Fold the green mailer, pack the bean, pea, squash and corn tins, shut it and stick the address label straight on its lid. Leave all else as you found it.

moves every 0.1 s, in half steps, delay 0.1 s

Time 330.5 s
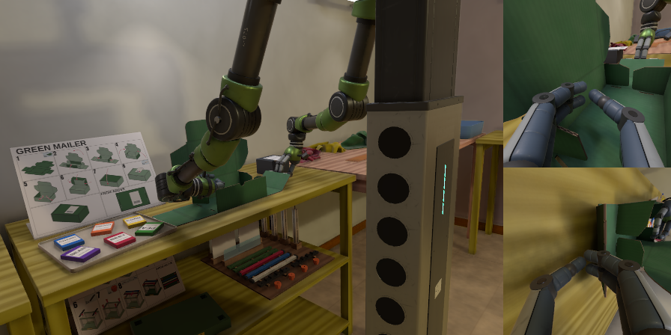C513 R524586587443566450452425455000t500490645i512506645m488506645e580515530 L461574538519510598595524479003t500511646i512491647m488491647e488514445

R468478459483498515500i500510504m500510503 Lm500501500
R467454469485500517500t500496500i500510502m500507501
R474440476489500513500t500490500i500515501m500510500
R474442474t500496500i500509500m500504499
R467448469500500498500t500490500i500515499m500508499
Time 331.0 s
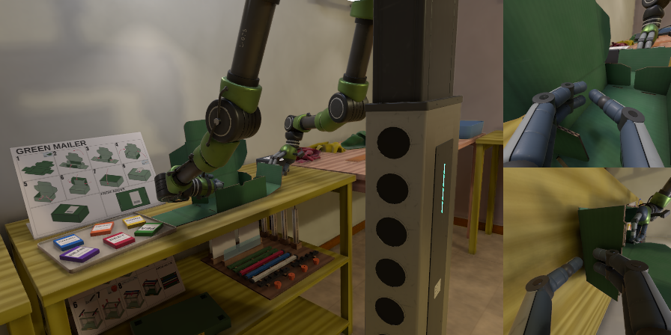C513 R518579580438556444459417462019t500483645i512519648m488518647e580516529 L460574538518510598595524480003t500511645i512491647m488491647e489514444

R461452463505500494500t500496500i500510500m500502500 Lt500499500
R450460456509500489500t500489500i500518499m500510500
R443468447511500489500t500496500i500511500m500504500
R435484439511500489500t500494500i500512499m500507500
R432498438511500489500t500495500i500509500m500505500 Lm500500499
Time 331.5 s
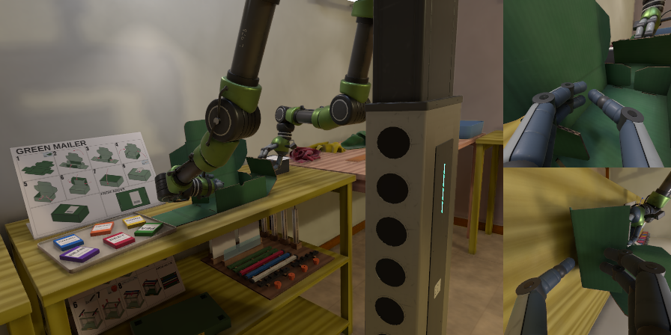C513 R509571572442561447455421459040t500473646i512534646m488526647e580517523 L460574538518510598595524480002t500510645i512491647m488491647e489514445

R443516447515500483500t500495500m500505500
R459528461522500476500t500499500i500497501m500501500
R474530474526500472500i500491501 Lt500501500m500499500
R483528485528500470500t500504500i500497500m500495500
R491526491529500467500i500491500 Lm500500501
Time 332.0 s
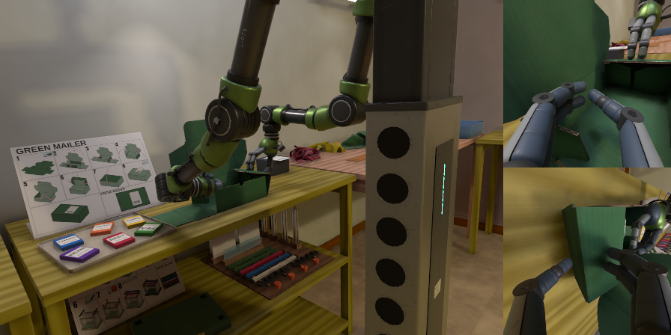C513 R500575563451576456444434449047t500470646i512535647m488532647e578518518 L460574538518510598595524480002t500510645i512491647m488491646e489514445

R496524496529500467500t500505500i500491500m500500499 Lm500500501
R500526498529500467500t500503499i500498499m500497499 L510512495510498501500
R502530500529500465500t500504499i500496499m500492499 L510512497
R502534500529500467500t500503499 L510512497
R502542500529502467500 Lt500501501
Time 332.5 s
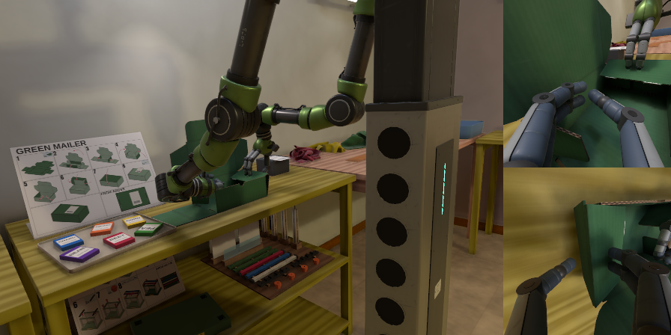C513 R499577563470592473433460438046t500476645i512539646m488539646e574517517 L461574538518510598595524480003t500510645i512491647m488490647e488514445

R504552502527502468500
R504562502524502470500
R506568503516502477500
R495506506498500500500 L495506506498500500500
Rt500496500i500488502m500486502
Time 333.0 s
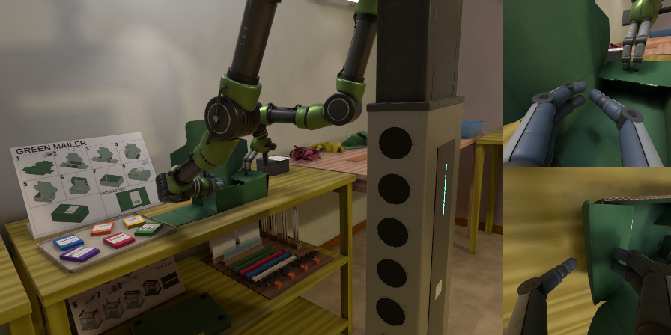C513 R499577564477595481431470434049t500477644i512543644m488542644e571517517 L461574538519509598595524480003t500511646i512491647m488490647e488513446

Rt500492501i500489502m500489502 Lt500500499
Rt500490501i500492501m500492501
Ri500491500m500492500
Ri500490500m500491500
Ri500489500m500490500
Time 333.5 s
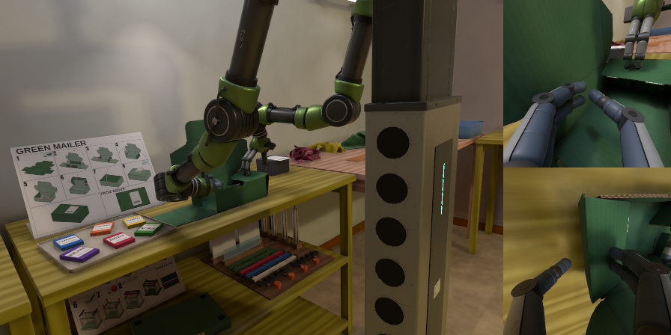C513 R498576564475594479432467435055t500467645i512540647m488539647e572517517 L460574539519511598595523479003t500511645i512491647m488490647e488514445

Ri500488500m500489499
Ri500487499m500488499
R504500498496502502500t500501500i500497500m500497500 L506504497506500501500
R503480490485504511500t500506499i500495499m500495499 L511506493512496503500
R503466488476504520500m500496499 L515508491516496503500
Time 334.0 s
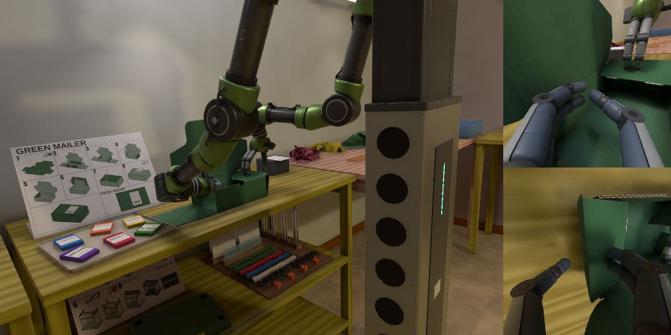C513 R498576564474594478431466435053t500467645i512537647m488537647e572517517 L460574539518510598595524480003t500510645i512491647m488490647e488514445

R503458490468502529500t500506499i500496499m500496499
R503464492467500533500i500496500m500495500 L511504493510498503500
R499472490467500537500t500495501m500497501
R493482487471500533500i500499501m500499501
R484494479478500526500t500494501
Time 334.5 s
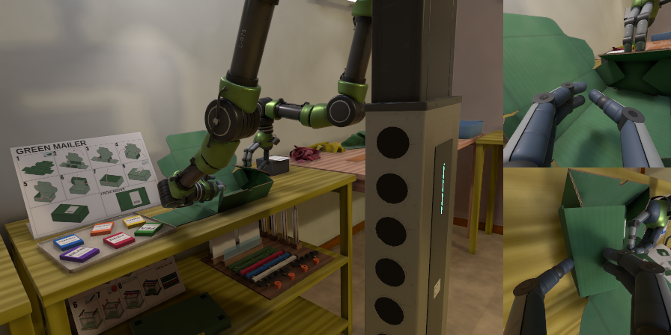C513 R497568561454578458442438448046t500468645i512532646m488531647e577518517 L462575538516503599595526483003t500511645i512491647m488490647e489514445

R480512478487500513500
R482534481500500500500
R489540487505500494500
R496532494507500493500i500499500
Rt500501500
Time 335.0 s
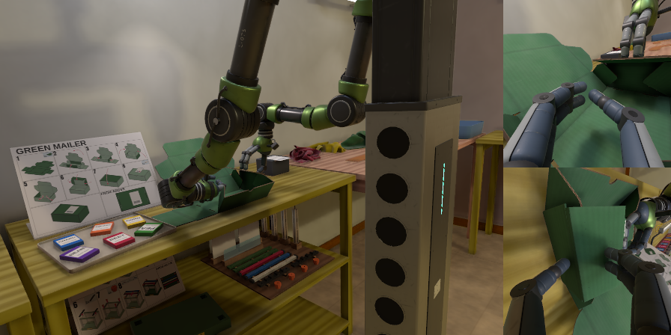C513 R494572558451575455444434450052t500466646i512534647m488534647e577518517 L462575538516503599595526483003t500511645i512491647m488490647e489514445

R502510500t500502500i500496499m500496499
Rm500494499 Lt500499501
Ri500493499m500493499
Rm500492499
Ri500492499m500492499
Ri500491499m500491499 L502498498
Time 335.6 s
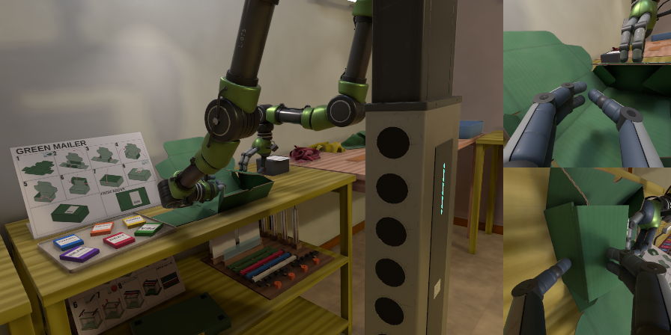C513 R494573558452576456444435449051t500467646i512535647m488535647e576518517 L462575538516503599595526483002t500510646i512491647m488490647e489514445

Lt500501499
Ri500491499m500491499 L502498498
Rm500491498
Ri500491499m500491498
Rm500491499
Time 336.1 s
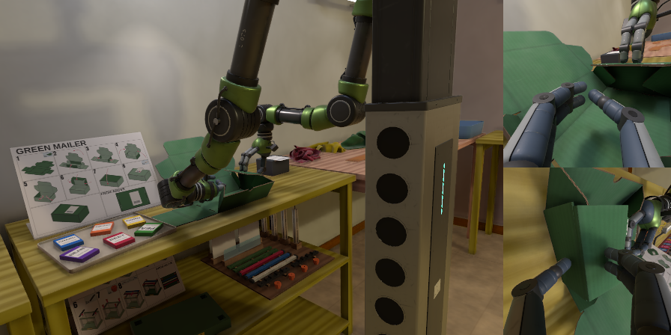C513 R494573558452576456444435449048t500467646i512533647m488532646e576518517 L462575537516503599595527483003t500511645i512491647m488490647e489514444

Rm500492499
R506504501i500491499m500492499 L502498500
R521496514498500500500 L498486504
R541486531496502502500t500501500i500494499m500495500 L495472508
R558470545502502496500t500502500i500498500m500499501 L495450506
R565454553511500489500t500504500i500498500m500499501 L500434500500502502500t500503500i500496500m500497500
R556432547522500478500t500504499i500498500m500498500 L512436479507508511500t500505500i500494500m500495500
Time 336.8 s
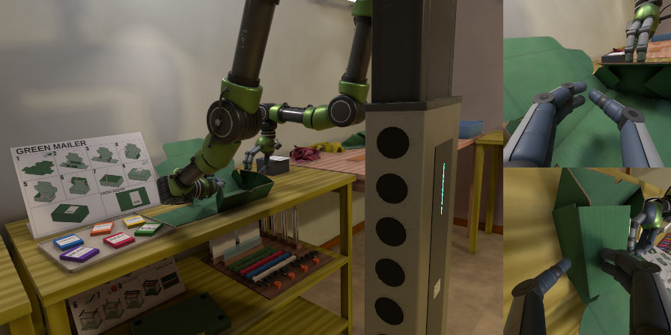C513 R500571563452576456443435450042t500468646i512528646m488527646e578518518 L461570539516503599595526483003t500511645i512491647m488490647e493516442

R539414535528500470500t500509498i500493499m500494499 L524450454514518521500i500495500
R508404517531500465500t500515496i500488497m500488497 L531466435519524531500
R477408510533500463500t500516495i500487497m500487497 L534474427519528535500
R443434511535500461500t500498502i500501501m500501501 L536476425521528536500
R421466515537500461500t500498502i500501501m500501501 L538476425521530536500
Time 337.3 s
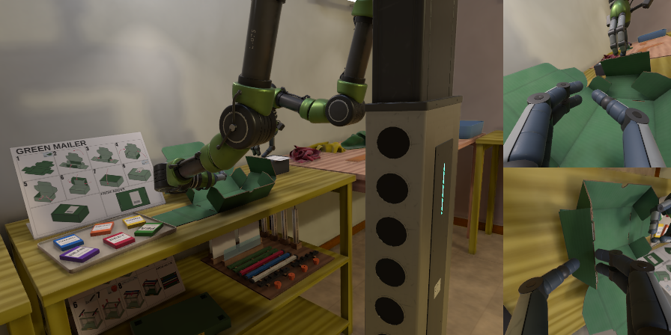C513 R505556569467590470433456440017t500483642i512517644m488517644e574517519 L465562530527499596588541476013t500516645i512485647m488486647e498518436

R421494511535500465500t500495503i500502502m500502502 L538476425521530536500
R432514504533500469500t500502501i500498501m500497501 L538476429519530537500
R446524497530500473500t500503501i500497501 L529482445514522527500
R453530494530500475500i500497500m500497500
R455532494528502476500t500508497i500493498m500493498
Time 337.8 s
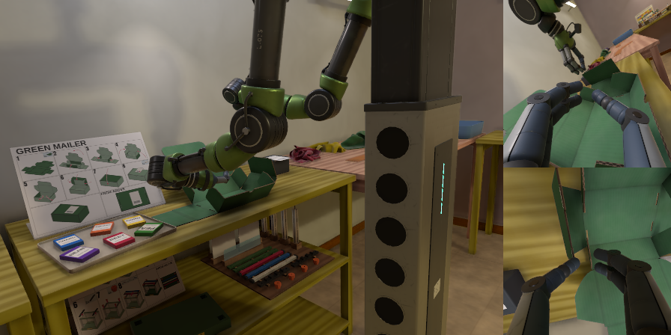C513 R491554572491599493426488434019t500481645i512517646m488517647e558512523 L472557516546496588569565467013t500516645i512485647m488486647e505519430

R457532496528502478500t500502500i500499500m500499500
R468524497521500484500t500506498i500496499m500496499
Rt500498501i500502501m500502501
hold
Ri500502501
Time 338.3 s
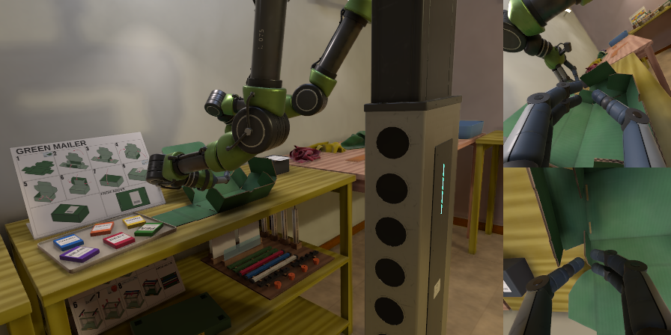C513 R483560571505599509426510434009t500487644i512513646m488513646e548507522 L473557514549495587567567467013t500516645i512485647m488486647e505519430

Rt500498501
hold
hold
hold
R504498500
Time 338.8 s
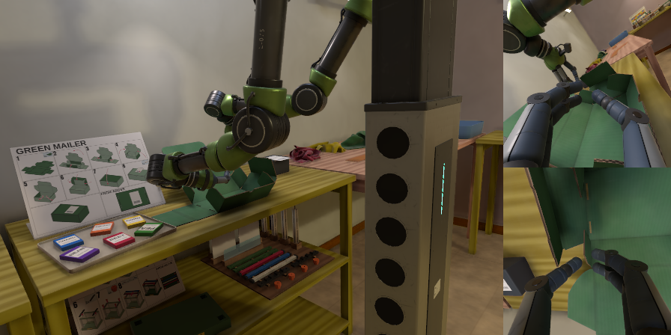C513 R483560571505599510426510434014t500484645i512515647m488515646e548507522 L473557514548495587567567467013t500516645i512485647m488486647e505519430

hold
R506498499
hold
hold
hold
R501526506503500490500t500503500i500497500m500497500
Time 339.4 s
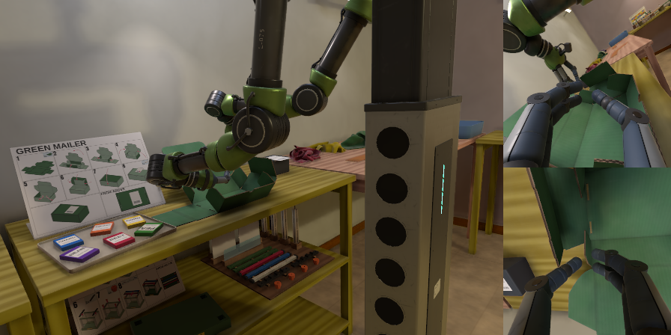C513 R484560571505599510426510434014t500484645i512515647m488515646e548508522 L473557514548495587567567467013t500516645i512485647m488486647e505519430

R499554512506500481500t500504499i500497499m500497499
R497572514506500475500t500512495i500491497m500491497
R499576510502500476500t500504500i500495500m500496500
R498568504498500480500
R502558498497500484500t500494503i500498502m500503502
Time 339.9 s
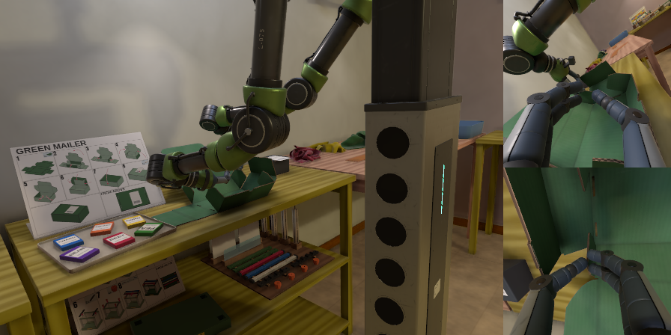C513 R483571574518598512428521434001t500491644i512509646m488509646e540502524 L473557514548495587567567467013t500516645i512485647m488486647e505519430

R504538498t500503499i500498499m500498499
Rt500515493i500489495m500489495
Rt500524487i500483491m500481491
Rt500524486i500481490m500481491
R513500507
